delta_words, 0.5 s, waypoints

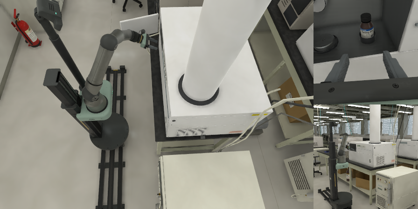R 18 1142 1078, 91 42 -3, -3 0 -100, 63. Base. Camera 2174, 2 90 44, 100 -2 0

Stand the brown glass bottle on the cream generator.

R right 122 down 12 near 10 cw 3 tipright 4 B500500500
